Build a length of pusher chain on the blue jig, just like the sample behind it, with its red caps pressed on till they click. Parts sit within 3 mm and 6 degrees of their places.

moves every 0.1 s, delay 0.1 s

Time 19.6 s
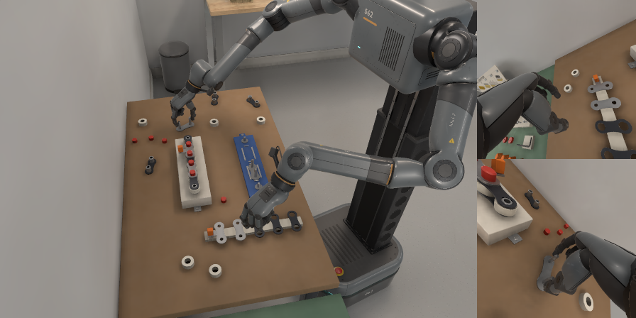C543 R438741564500600500409500458036t516509624i527579625m506544572r487540565e533649603 L509713413500600500582500557030t517486624i526422625m506456575r487460567e619669417

Rm500500497r500500497
Ri499486498m500500497r500500497
Rt503515499m500500497r500500497
hold
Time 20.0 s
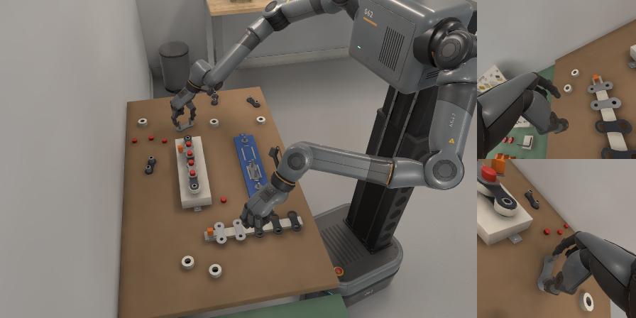C543 R438741564500600500409500458036t516510624i527579625m506544569r487540561e533649603 L509713413500600500582500557030t517486624i526422625m506456575r487460567e619669417

Rt502511500i499489499m500500498
Rt501504500i500496500m500500501r500500501
R500500500t500499500i500501500
Rt500499500i500501500
Rt499498500i500502500
R500499501t500498500i500502500
Rt500498500i500503500
R500499501i500504500m500500502r500500502
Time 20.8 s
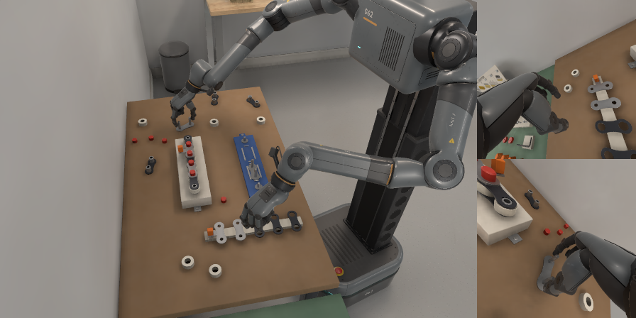C543 R438741564500600500409500458040t516507624i527582625m506544568r487540561e533649603 L509713413500600500582500557030t517486624i526422625m506456575r487460567e619669417

Rt500501500m500500504r500500504
Rt501501500m500500505r500500504
Rm500500504r500500503
Ri500498500m500500503r500500503
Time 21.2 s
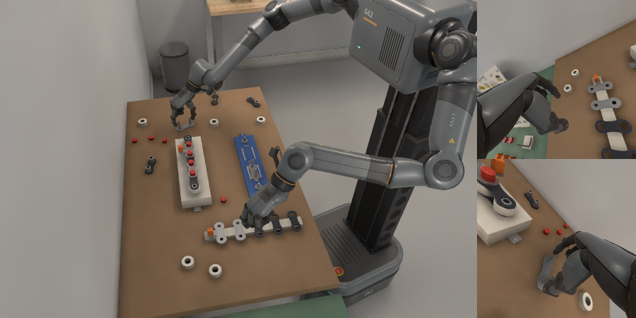C543 R438741564500600500409500458042t516506624i527586625m506544572r487540564e533649603 L509713413500600500582500557030t517486624i526422625m506456575r487460567e619669417

Rt501506500i500495500
R500501500t500509500
Ri499495500
R500500500t500499500i500497500
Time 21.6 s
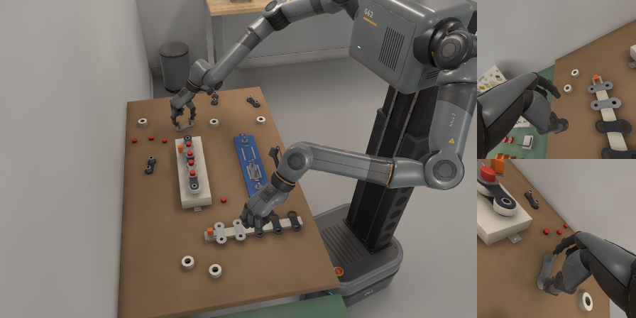C543 R438741564500600500409500459037t517510624i527583625m506544575r487540567e533649603 L509713413500600500582500557030t517486624i526422625m506456575r487460567e619669417

Rt501503500i499491499m500500498r500500498
Rt502510499i499486498m500500497r500500497
R501498500t501513499i499486498
R504488498500498500500t501516498i499486498m500500497r500500497
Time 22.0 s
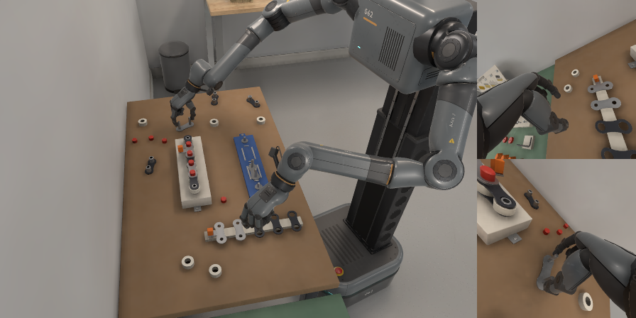C543 R438741564500600500409500459036t516509624i527580625m506544573r487540565e533649603 L509713413500600500582500557030t517486624i526422625m506456575r487460567e619669417

R508477494500496500500i499485498m500500497r500500497
R518470487499490499500t503515499m500500497r500500497e502473521
R529468480498484498500m500500497r500500497
R534468477498482498500
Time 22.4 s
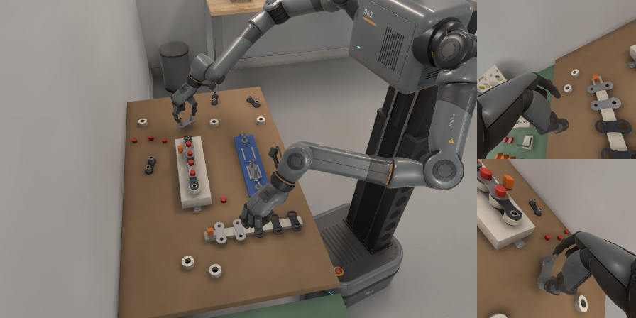C543 R442733561500600500413500451035t515510623i527580625m506544569r487540562e534642609 L509713413500600500582500557030t517486624i526422625m506456575r487460567e619669417

R536470476498481498500m500500497r500501497
R536478476498481497500
R536486475499481497500m500500497r500501498
R536498475499481497500
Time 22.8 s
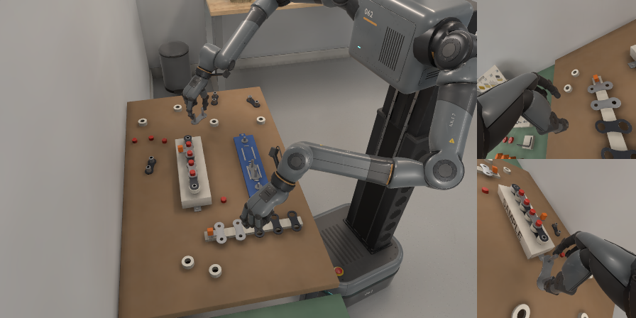C543 R457721551502600497429500429035t516510623i527580625m506544566r487541558e536630616 L509713413500600500582500557030t517486624i526422625m506456575r487460567e619668417

R535506475499481497500
R535510474499480497500m500501499r500501499
R535510474499480497500
R535510475499481497500
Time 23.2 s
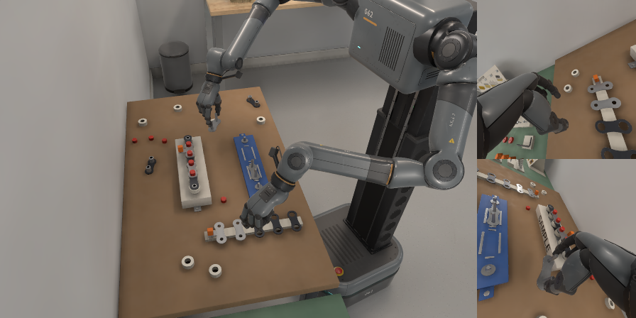C543 R472722540506600498453501412035t516510623i527580625m506544564r487542557e535629616 L509713413500600500582500557030t517486624i526422625m506456575r487460567e619669417

R535510476499482497500
R536511475500481497500
R535511476500481497500e493511488
R532514477500483497500
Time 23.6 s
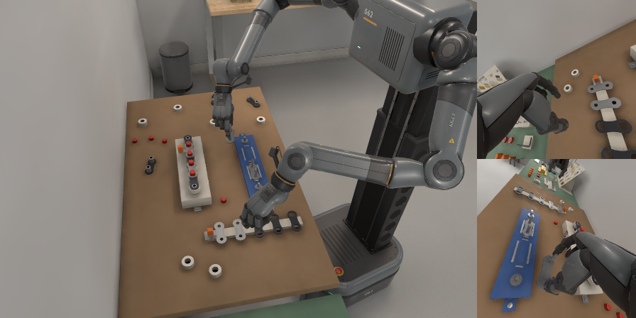C543 R488727529510599499480501402036t516510623i527580625m506545564r487542557e534634613 L509713413500600500582500557030t517486624i526422625m506456575r487460567e619669417

R528516480500485498500
R521514485500489498500
R514510491500493499500
R507505495500496500500
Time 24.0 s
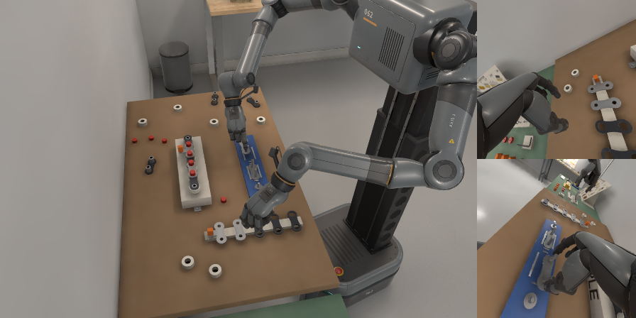C543 R500733520513599502502502400036t516510623i527580625m506545564r487542557e532640608 L509713413500600500582500557030t517486624i526422625m506456575r487460567e619669417

R503502499
hold
hold
R502501497501505499500
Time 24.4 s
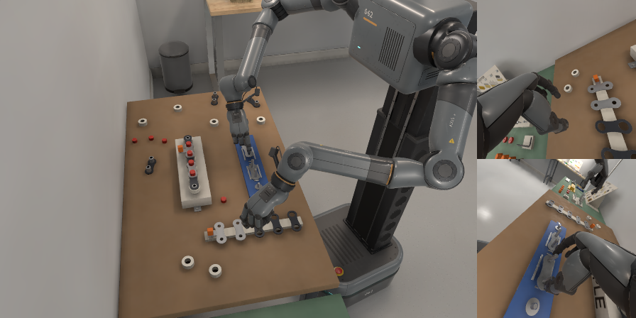C543 R502735519513599502506502400036t516510623i527580625m506545564r487542557e531641607 L509713413500600500582500557030t517486624i526422625m506456575r487460567e619669417

R504502494501508498500
R503503495500506498500
R501505499
R499504501
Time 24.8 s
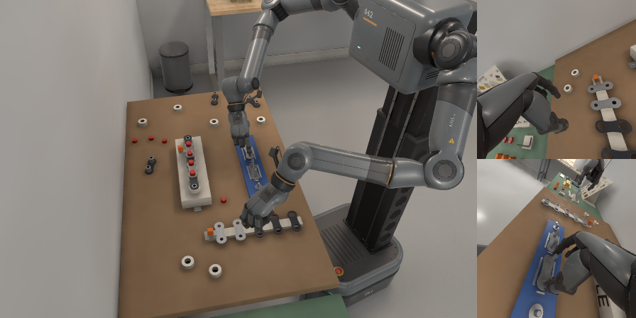C543 R503736517516599502498502400036t516510623i527580625m506545564r487542557e532642607 L509713413500600500582500557030t517486624i526422625m506456575r487460567e619669417

R498503500500500502500
R501502501499500508500
R507502502498500513500
R506501501498500510500
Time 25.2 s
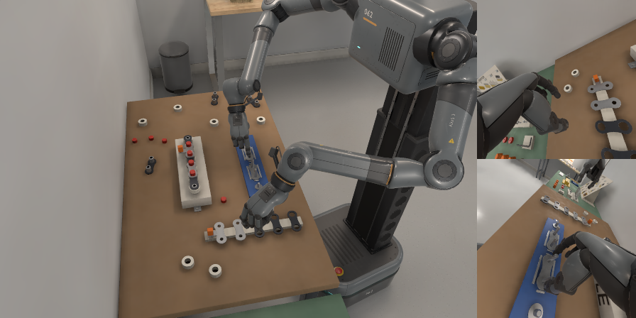C543 R502737517511599502497502400036t516510624i527580625m506545564r487542557e532642607 L509713413500600500582500557030t517486624i526422625m506456575r487460567e619669417

hold
R500500500499500501500
hold
hold
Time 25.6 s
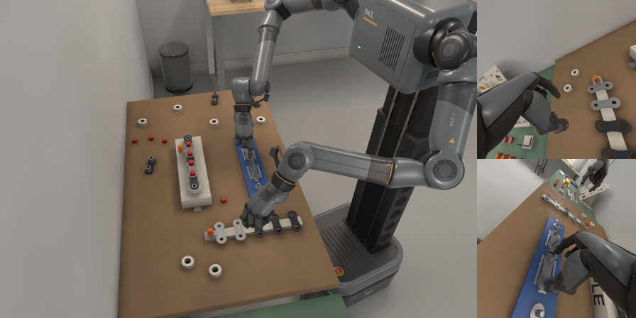C543 R504737518502600499497500400036t516510624i527580625m506545564r487542557e534642610 L509713413500600500582500557030t517486624i526422625m506456575r487460567e619669417

Rt502512499i499489499
Rt501504500i500496500
Rt500499500i500501500
Rt500498500i500501500
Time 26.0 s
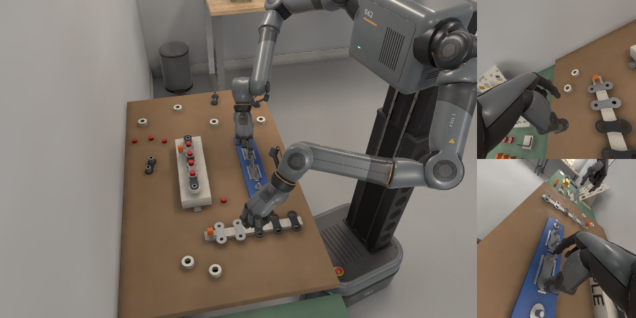C543 R504737518502600499497499400037t516509624i527581625m506545564r487542557e535642610 L509713413500600500582500557030t517486624i526422625m506456575r487460567e619669417

Rt500498500i500501500
R500498500t500498500i500502500
R500488501t500495500i500506500m500500502r500499502
R500478504500499500500t500498500i500504500m500499505r500499504
R501478516500497500500t501493500i501508500m500499507r500498506
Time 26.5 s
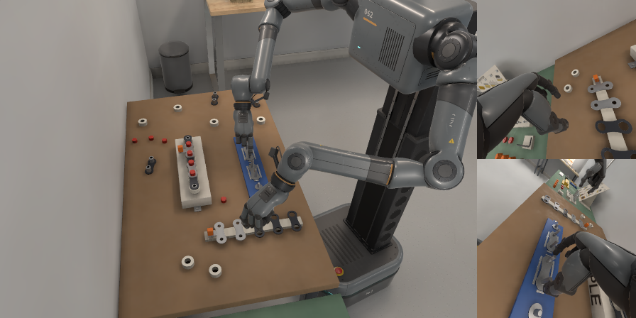C543 R503734518502600499497499400044t516505624i527586625m506545565r487542558e535641611 L509713413500600500582500557030t517486624i526422625m506456575r487460567e619669417

R502482530500495500500t501493500i501508500m500499507r500499506
R503488542500493500500m500500505r500499505
R504494549500492500500m500500504r500500504
R504500552500491499500
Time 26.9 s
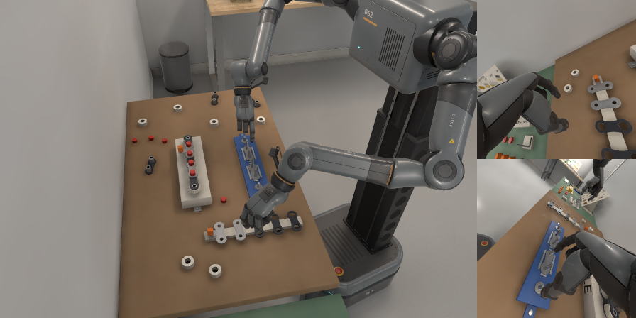C543 R505727532501600500506500400054t517498624i528594625m506544573r487540565e537630618 L509713413500600500582500557030t517486624i526422625m506456575r487460567e619669417

R504504552501491499500
R504506552501491500500
R504507552500491499500
R503507551500491499500e508489507
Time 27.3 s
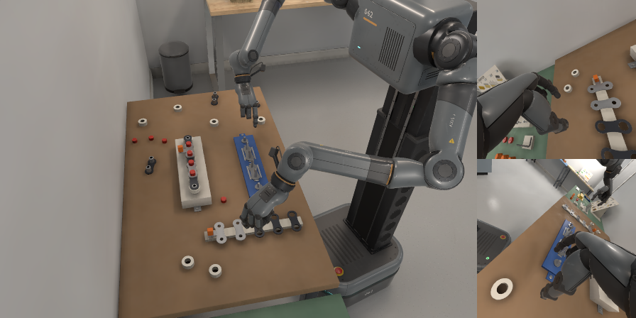C543 R507729555500600500519500402055t517498624i528594625m506544575r487540566e543622625 L509713413500600500582500557030t517486624i526422625m506456575r487460567e619669417

R503507552500491500500
R503507552500491500500
R505507552501491499500
R504507552501491500500
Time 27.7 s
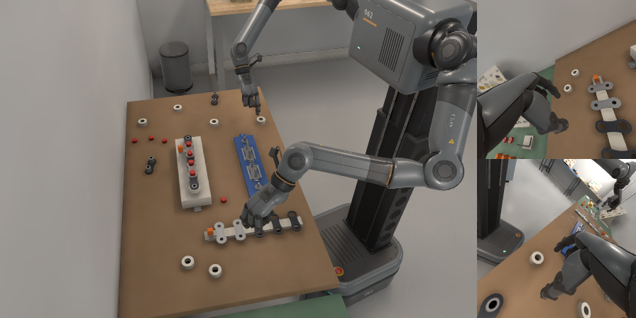C543 R508732577500600500532499405055t517498624i528594625m506544575r487540566e547618627 L509713413500600500582500557030t517486624i526422625m506456575r487460567e619669417

R504507550500491500500
R504507545500492500500
R503507539501493500500
R502507529501495500500
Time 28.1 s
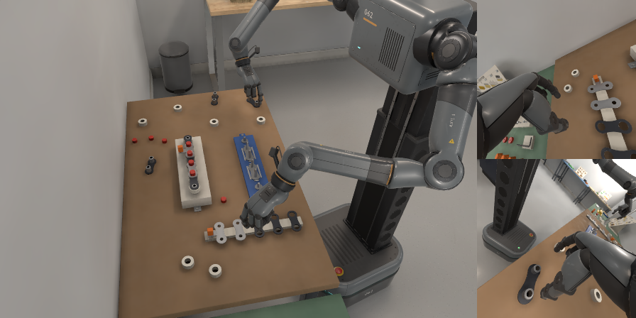C543 R510735598500600499543500410055t517498624i528594625m506544575r487540566e550618629 L509713413500600500582500557030t517486624i526422625m506456575r487460567e619669417

R501505519501496500500
R501503510
hold
hold
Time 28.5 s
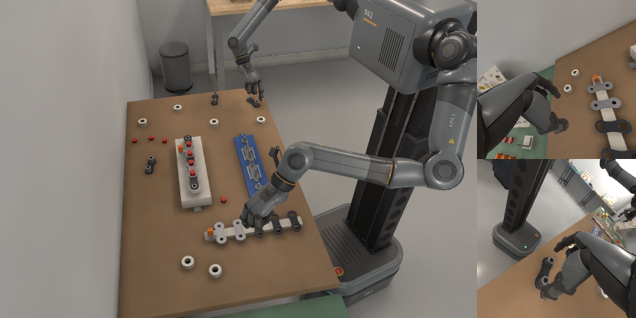C543 R511737605500600500548500412055t517498624i528594625m506544575r487540566e550620629 L509713413500600500582500557030t517486624i526422625m506456575r487460567e619669417

hold
R499507498
R498514496t500503500i500497500
R499516497
R499514499t500507501i499493501m500500498r500500499
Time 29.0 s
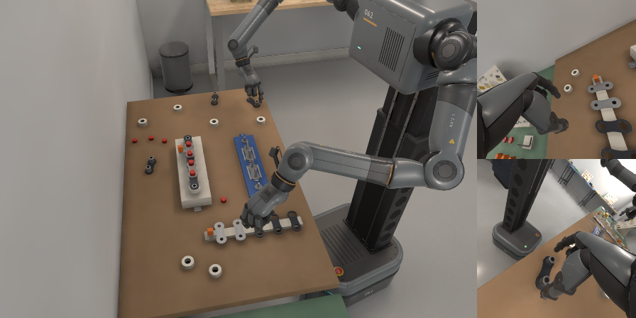C543 R511740604500600500548500412054t517498624i528594625m506544575r487540566e550624629 L509713413500600500582500557030t517486624i526422625m506456575r487460567e619669417

R500508500t500504500i500496500m500500501r500500501
R500503500500501500500t500508500i500496500m500500501
Rt500508500i500497500r500500501
Rt500498500i500496500
